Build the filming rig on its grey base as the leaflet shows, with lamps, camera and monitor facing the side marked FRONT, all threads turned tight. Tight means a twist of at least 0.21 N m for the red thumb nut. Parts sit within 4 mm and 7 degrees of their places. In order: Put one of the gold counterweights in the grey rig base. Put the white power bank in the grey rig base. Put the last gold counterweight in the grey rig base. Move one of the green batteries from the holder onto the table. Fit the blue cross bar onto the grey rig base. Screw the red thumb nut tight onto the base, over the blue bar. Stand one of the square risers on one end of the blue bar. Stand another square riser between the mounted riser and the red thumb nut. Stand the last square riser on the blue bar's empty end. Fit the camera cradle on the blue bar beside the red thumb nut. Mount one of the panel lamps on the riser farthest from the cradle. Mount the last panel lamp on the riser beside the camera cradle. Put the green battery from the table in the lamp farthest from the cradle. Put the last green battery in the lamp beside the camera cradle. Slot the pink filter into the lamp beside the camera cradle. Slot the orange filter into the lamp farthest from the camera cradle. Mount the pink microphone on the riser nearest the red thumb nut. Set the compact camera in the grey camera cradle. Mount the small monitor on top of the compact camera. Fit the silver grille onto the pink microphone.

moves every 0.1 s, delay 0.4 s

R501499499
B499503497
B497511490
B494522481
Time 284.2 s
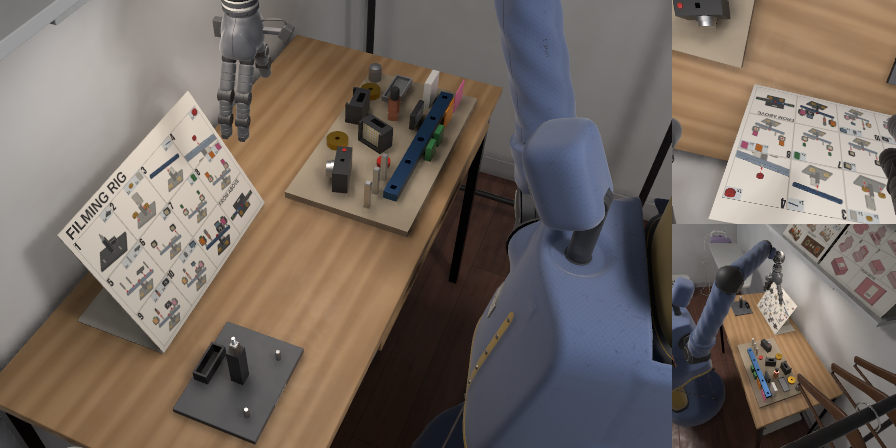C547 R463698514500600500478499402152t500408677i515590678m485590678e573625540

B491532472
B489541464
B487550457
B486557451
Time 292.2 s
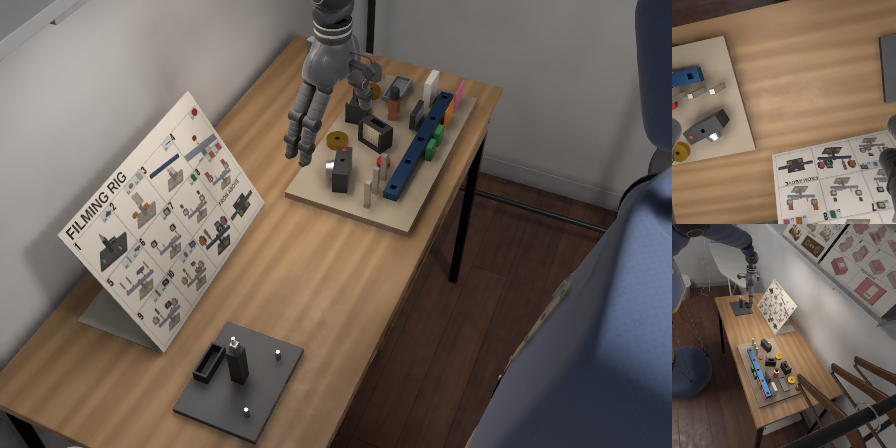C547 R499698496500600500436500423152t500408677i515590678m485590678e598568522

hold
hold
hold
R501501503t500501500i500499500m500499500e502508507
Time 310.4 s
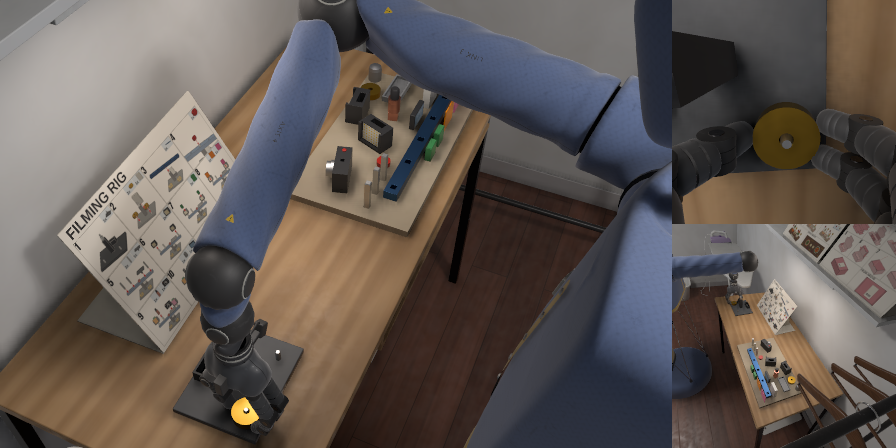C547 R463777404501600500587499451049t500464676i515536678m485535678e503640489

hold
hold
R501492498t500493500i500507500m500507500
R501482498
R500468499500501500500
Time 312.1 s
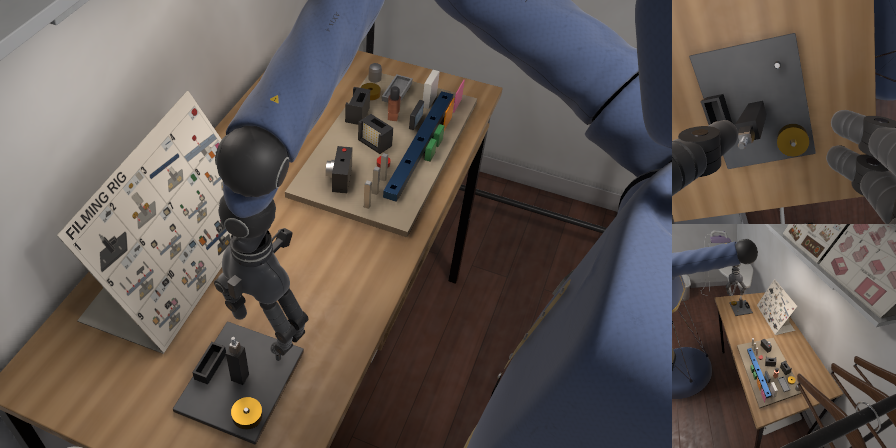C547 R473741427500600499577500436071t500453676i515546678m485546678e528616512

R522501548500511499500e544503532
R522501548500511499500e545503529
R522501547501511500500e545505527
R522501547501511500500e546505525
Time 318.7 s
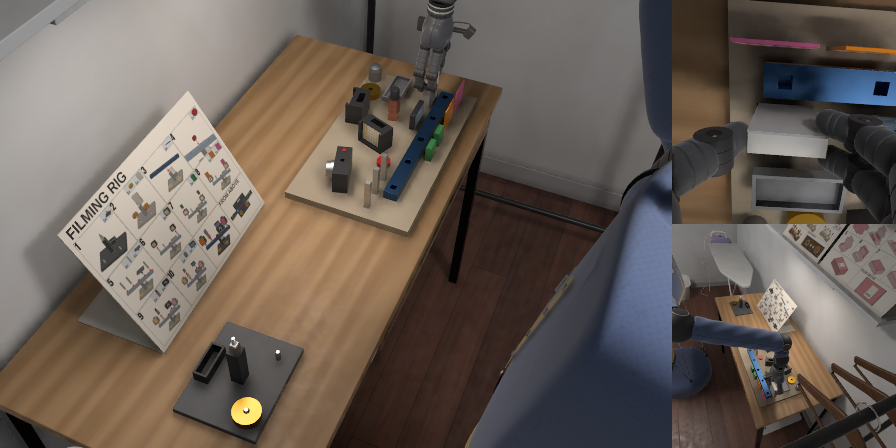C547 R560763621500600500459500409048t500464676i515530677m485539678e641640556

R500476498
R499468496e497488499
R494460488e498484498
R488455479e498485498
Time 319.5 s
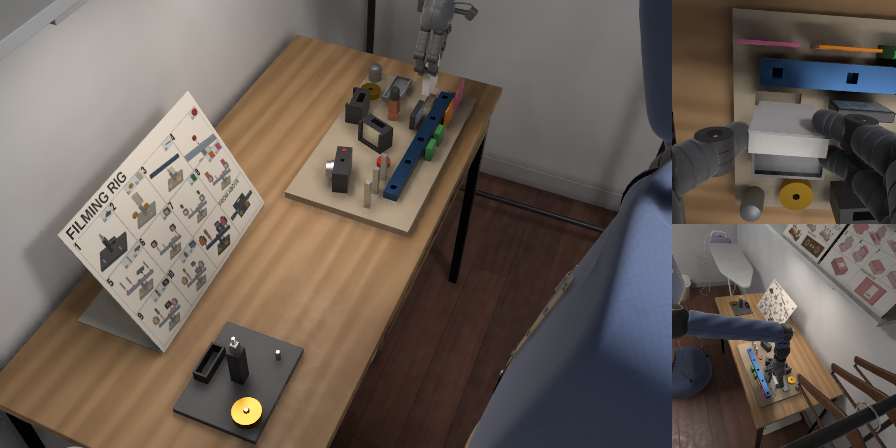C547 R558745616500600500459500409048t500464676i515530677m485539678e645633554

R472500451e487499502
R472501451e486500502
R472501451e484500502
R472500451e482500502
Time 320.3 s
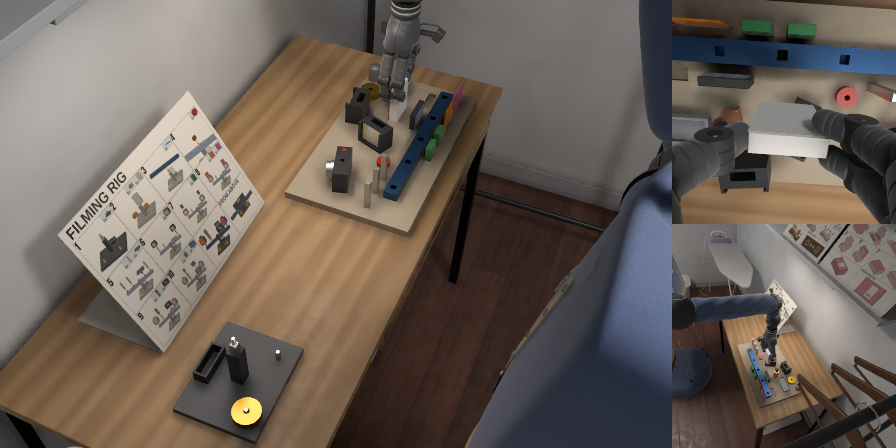C547 R534740576501600501459501409048t500464676i515530677m485539678e636628554

R472501451e470499500
R472500451e468498499
R472500452e467497498
R473500452499499500500e463487494
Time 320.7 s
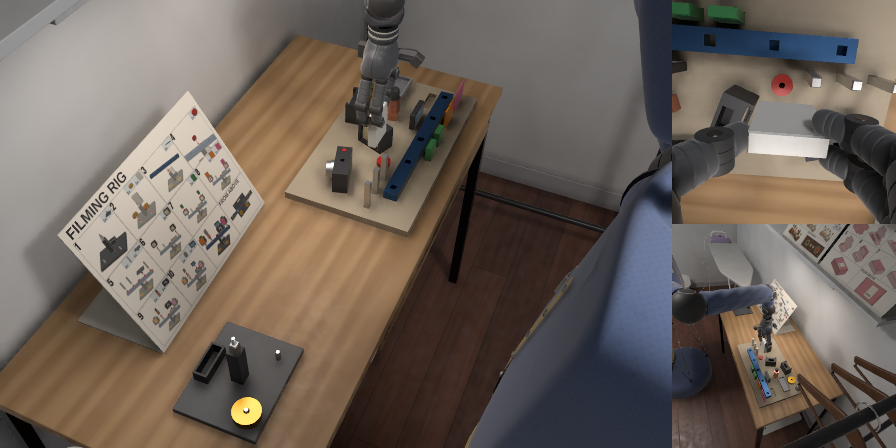C547 R521741555500600501460501409048t500464676i515530677m485539678e625626554

R473500452e463486493
R472499452e462493493
R472500452e461499493
R473501452e461501492
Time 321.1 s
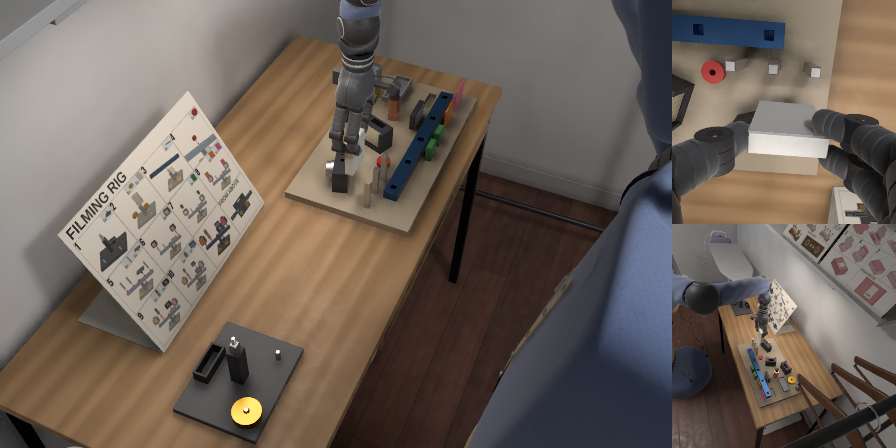C547 R508742534500600501460501408048t500464676i515530677m485539678e609622553

R473501452e461502491
R472500452499499501500e460502489
R472499452t500517495i500495499e459502487
R472500452e458503485
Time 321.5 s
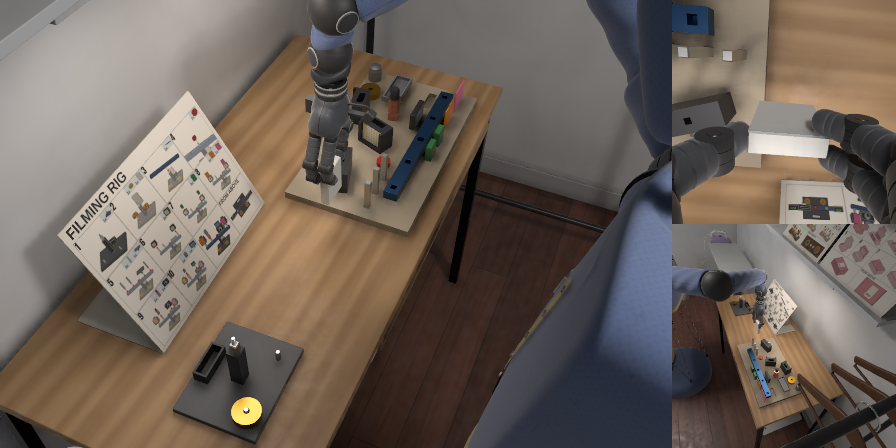C547 R496743513501600500460501408048t500464676i515530677m485539678e590619549

R472501451e457504483
R472501452e457504481
R472500452e459503480
R473500452
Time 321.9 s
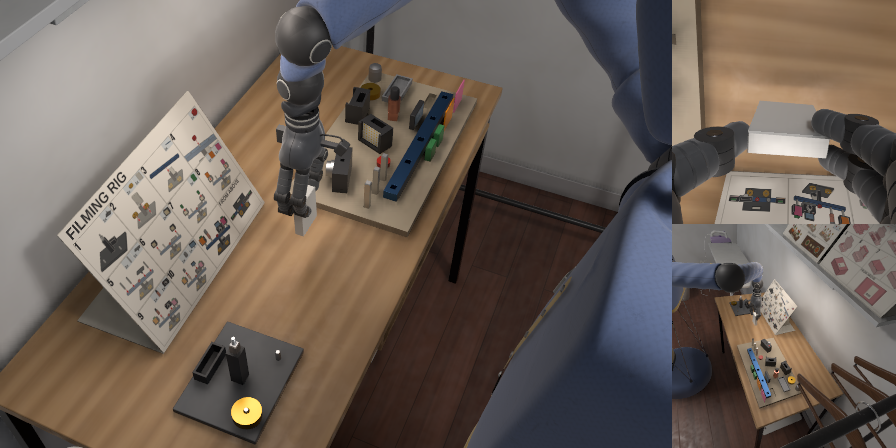C547 R483744493500600500461500408048t500464676i515530677m485539678e571619542

R473500452
R472501453500499501500
R472501452e460504471
R472500451e461502469
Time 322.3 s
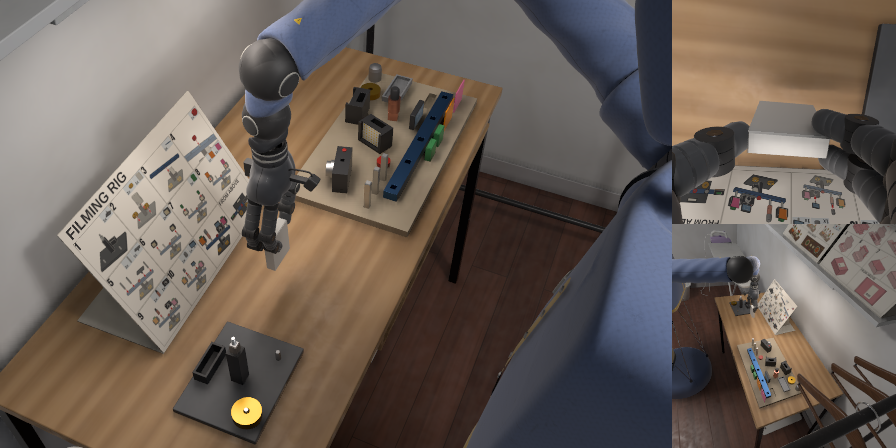C547 R471744472500600500461500408048t500464676i515530677m485539678e551620532

R472501452e462505468
R473503453
R474507455
R477510460
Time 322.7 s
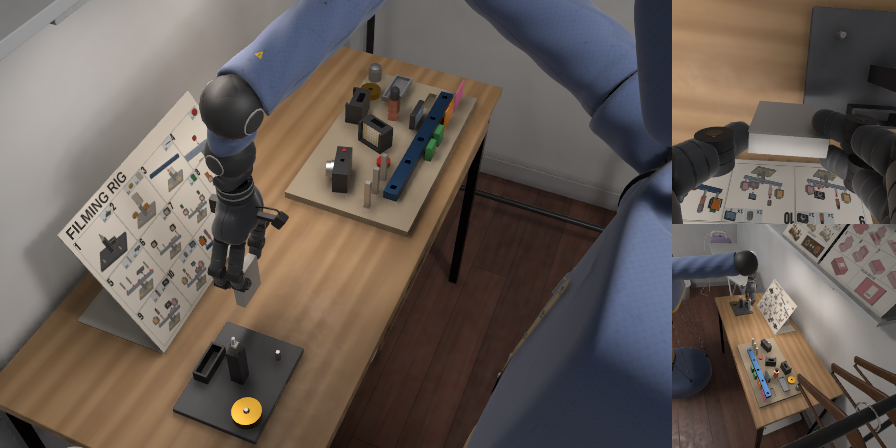C547 R458745451500600500462500408048t500464676i515530677m485539678e533621519

R485513473
R493513486e488509488
R498507495e496503496
R500500498e499503500
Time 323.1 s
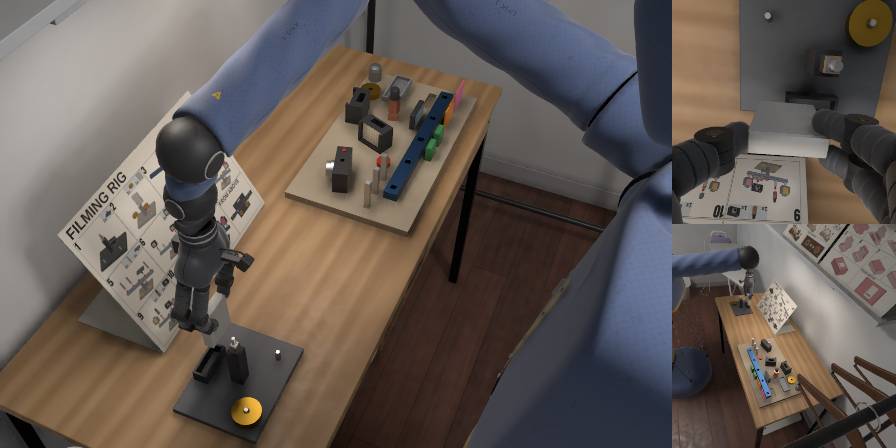C547 R446750430500600500462500408048t500464676i515530677m485539678e517625505

hold
hold
hold
hold
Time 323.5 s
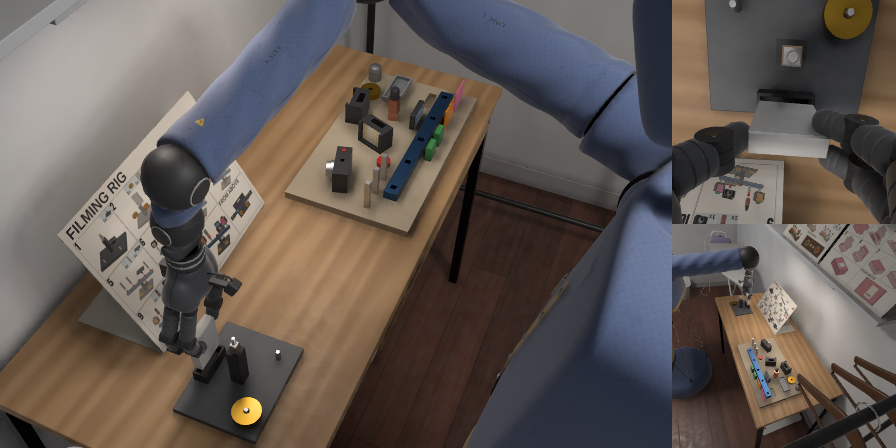C547 R444753428499600500462500408048t500464676i515530677m485539678e514627502

R501499499500499501500
R503500499499498501500m500479494
R503502499499498501500
R501503500
R500504499
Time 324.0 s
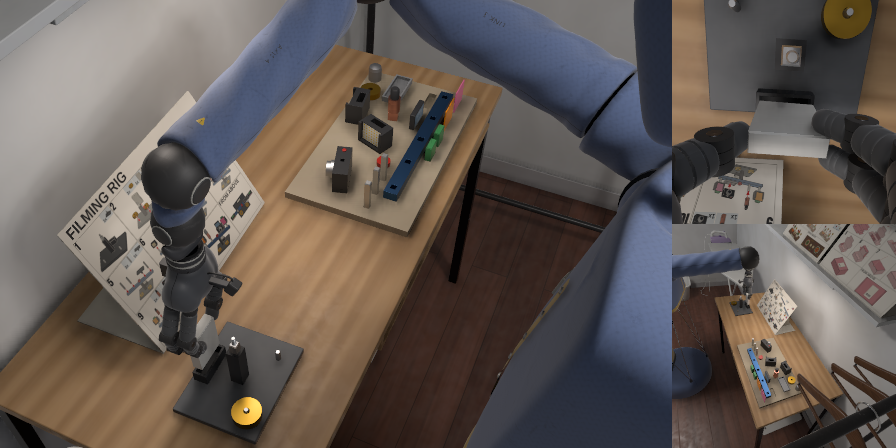C547 R444753428499600500462499407048t500464676i515530677m485539678e514627502

R500504498
R500504498
R500504499
R500504499
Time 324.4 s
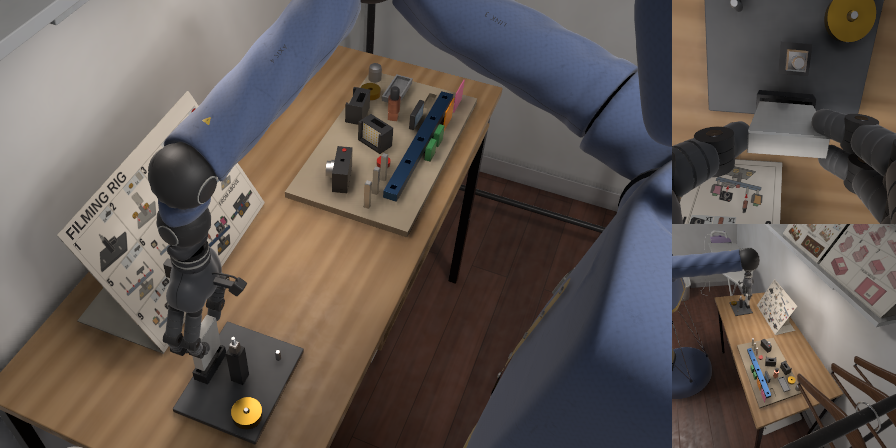C547 R445755428498600499464498407048t500464676i515530677m485539678e515629504

R500504499
R500504499
R500504499
R501504499
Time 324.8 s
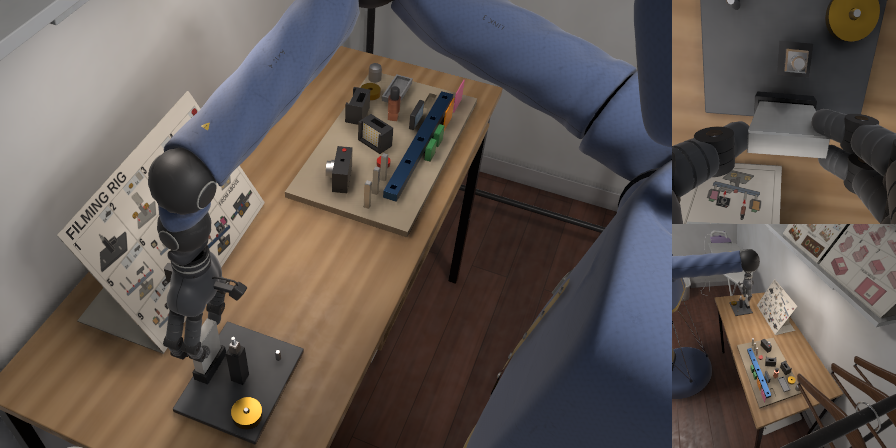C547 R445757428498600499464498407048t500464676i515530677m485539678e515631504

R501504499
R500504499
R500504498
R500504498
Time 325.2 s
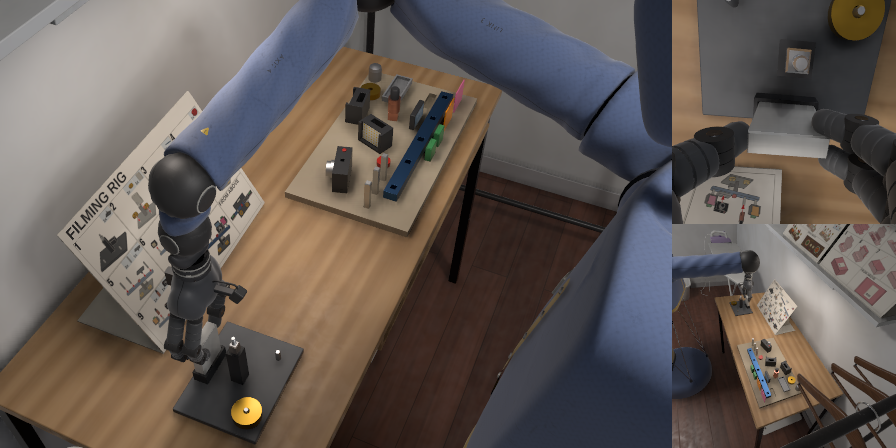C547 R445759428498600499464498407048t500464676i515530677m485539678e514632504

R500504499
R501503499
R500499499
R500498499
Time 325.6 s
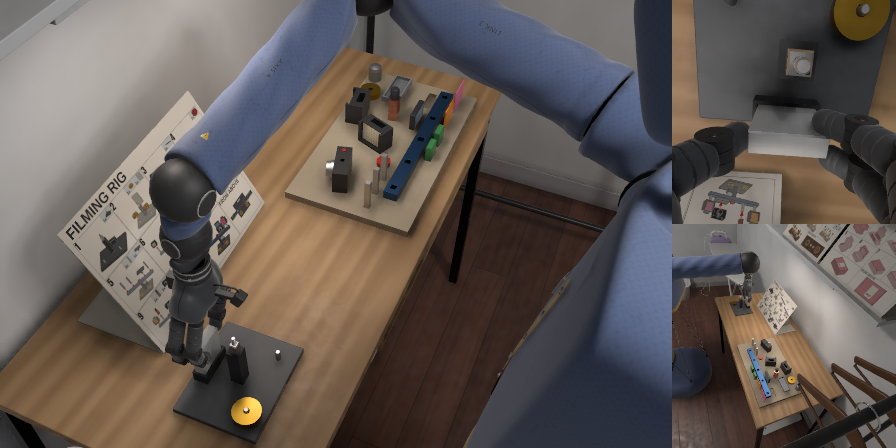C547 R445762428498600499464498407048t500464676i515530677m485539678e514634503

hold
hold
hold
hold
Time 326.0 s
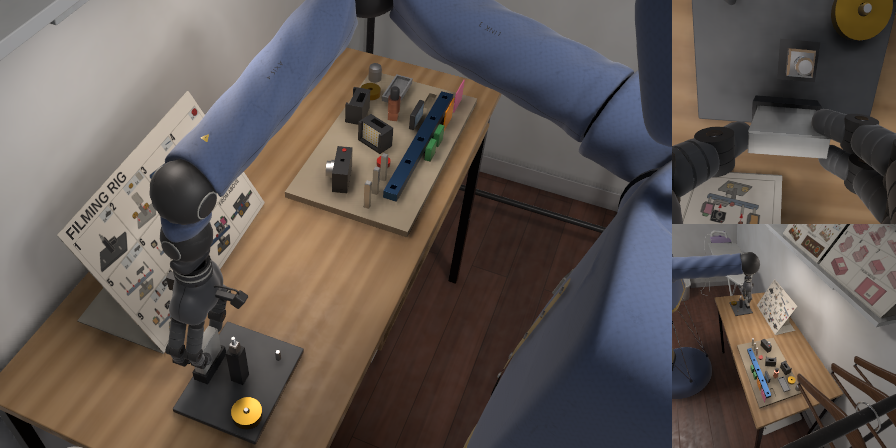C547 R445762428498600499464498407048t500465676i515530677m485539678e514634503

R500499498t500514497i500496500m500482496
Rt500505499i500499500m500493499
Rt500499500i500501500m500501500
Rt500498500i500502500m500502500
Rt500497500i500504500m500503500
Rt500496500i500505500m500503500
Rt500493500i500514500m500506500
R501499499i500514500
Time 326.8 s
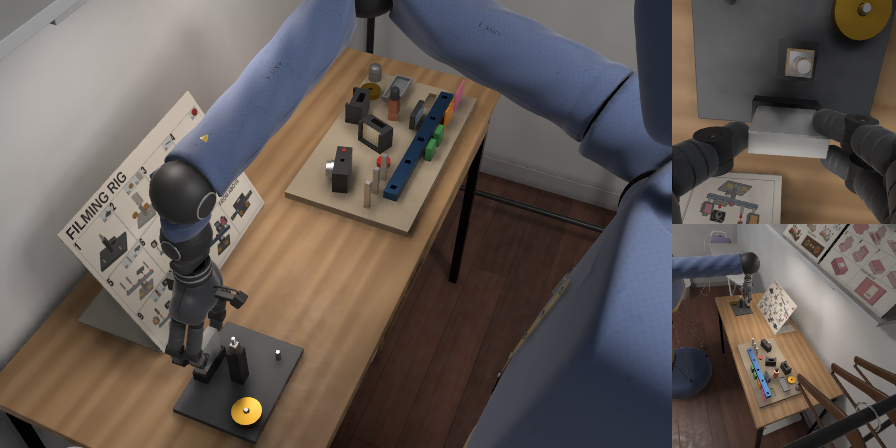C547 R445762428498600499464498407052t500462676i515531677m485542678e514634503

Ri500512500m500502500
Rt500498501i500503501m500498500
Ri500499501m500497500
hold
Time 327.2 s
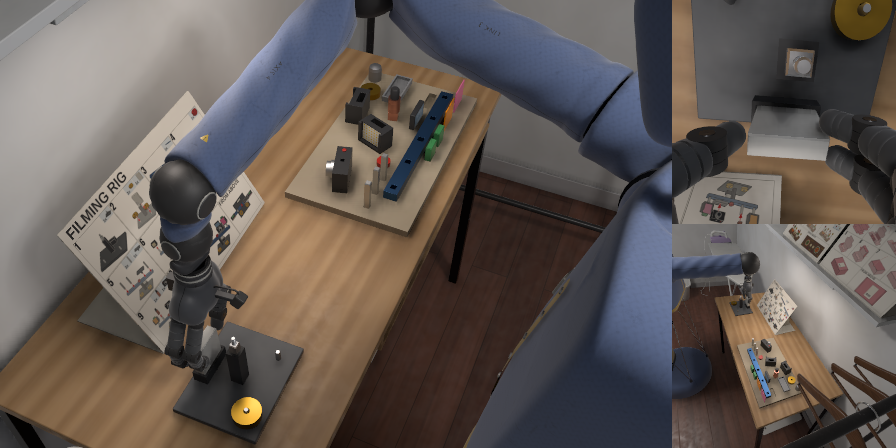C547 R445762428498600499464498407065t500456676i515542677m485546678e514634504

hold
hold
hold
R500492499
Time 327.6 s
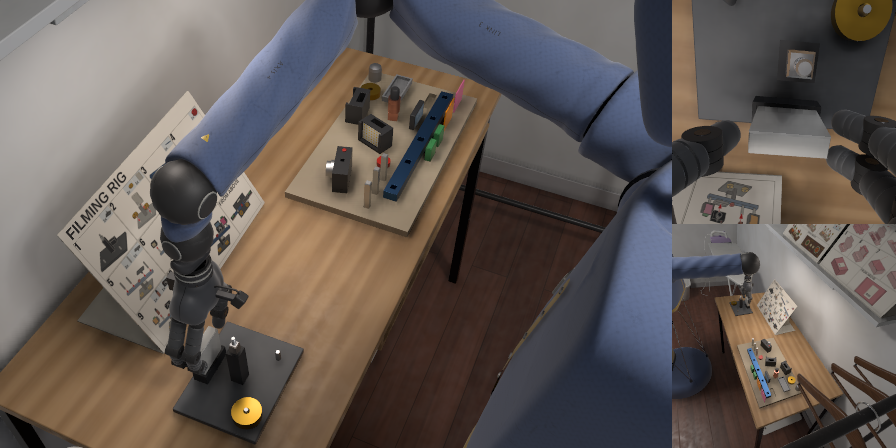C547 R445762428498600499464498407068t500454677i515545678m485544678e514634504

R501484501t500504500i500496500m500496500
R505476511t500505500i500495500m500495500
R510473522t500505500i500495500m500495500
R514479535500501500500t500501500i500499500m500499500e527486526
R518490544500503500500t500506499i500495499m500496500e531492530
R519496548500504499500t500502500i500497500m500497500e533498532
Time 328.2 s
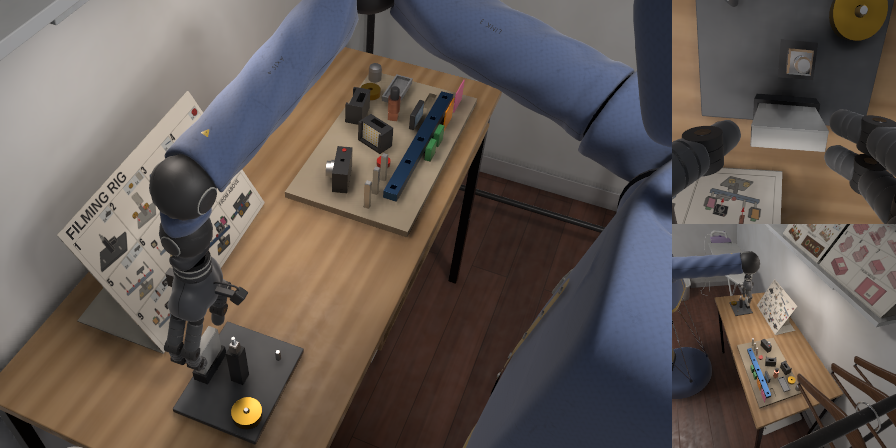C547 R445758429498600499464498407064t500456677i515543678m485543678e517631506

R519498548500504499500t500507499i500495499m500495499e533499530
R519499548500505499500t500499500i500499500m500499500e534501529
R519499548500506499500i500501500e534502527
R520499548500507499500e535500525
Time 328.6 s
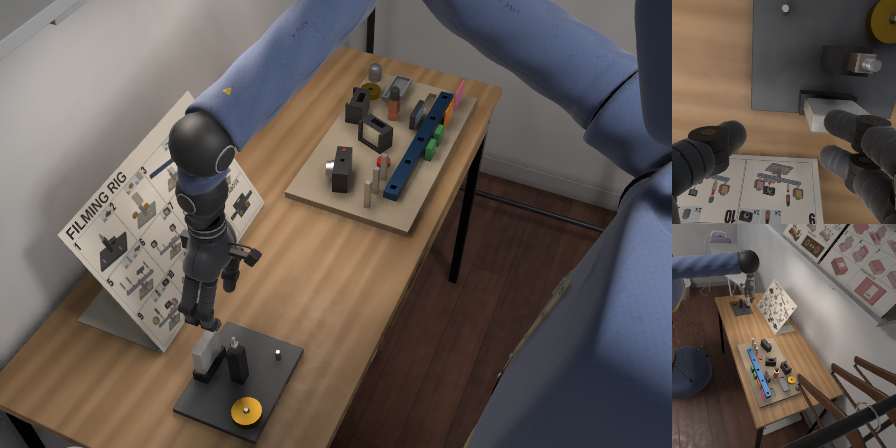C547 R453750449497600499461498408053t500462676i515538678m485538678e530626519

R520499548500507499500i500501500
R519499548501507499500
R519499548501507499500
R519499548500507499500e533502518
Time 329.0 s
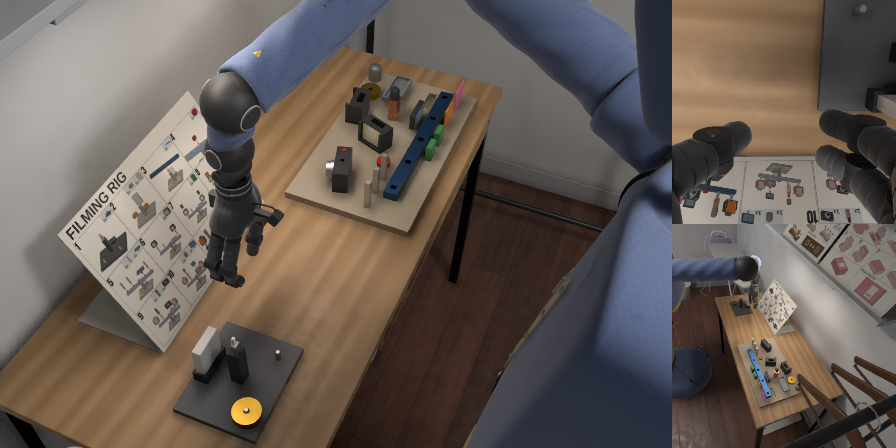C547 R461750469498600498454498411052t500462676i515537678m485537678e546625531

R520499548500508499500e532501516
R520499548500508499500e532502515
R519499548500507499500e530503513
R519499549501507499500
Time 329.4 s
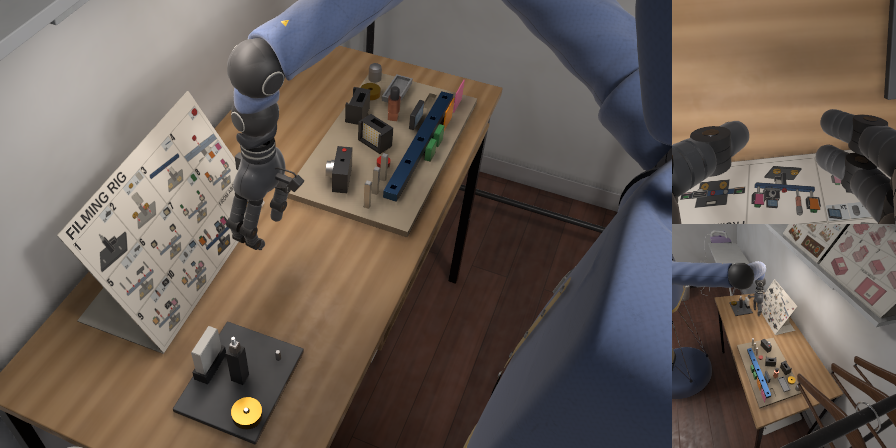C547 R470751493499600498443498418053t500461676i515537678m485537678e562626540

R519499548501507499500
R519499548500507499500
R519499548500507499500e525502508
R519499548500508499500e524501507
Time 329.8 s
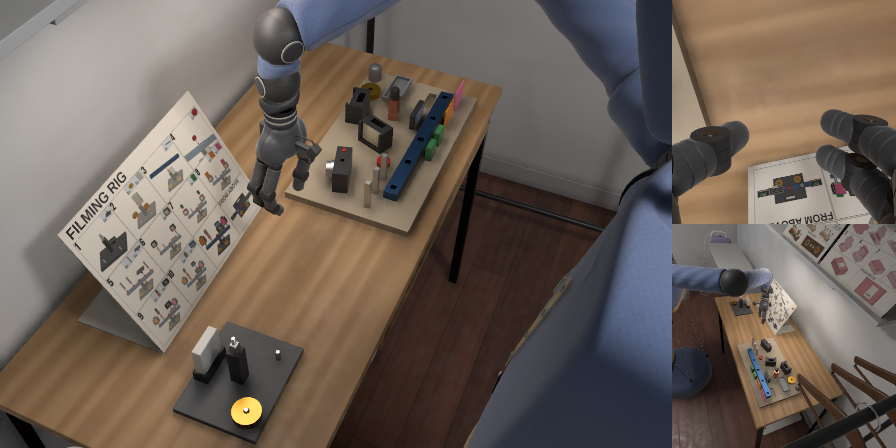C547 R478751513500600497435498424053t500461676i515537678m485537678e577626547

R519498548500508499500e521503506
R520498548501507499500
R519498548501507499500
R519499548500507499500
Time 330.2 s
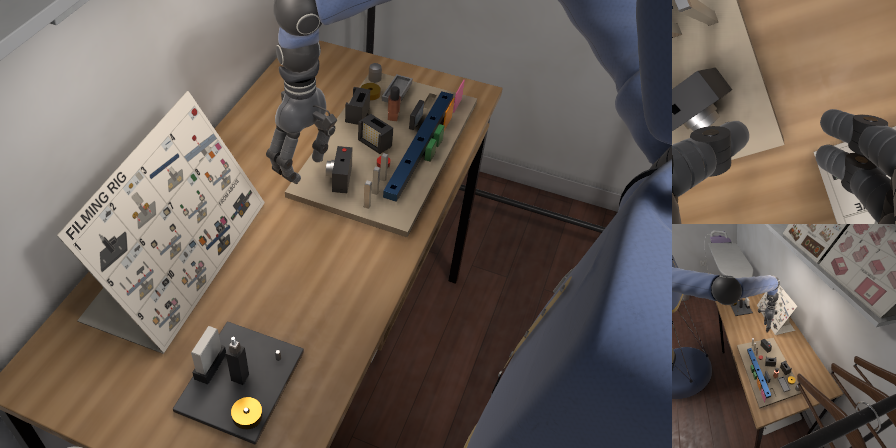C547 R487751535501600497427498431053t500461676i515537678m485537678e589627551

R519499548500507499500e513503503
R520499548501507500500e511504503
R519498548501507500500e507504502
R519498548500508499500
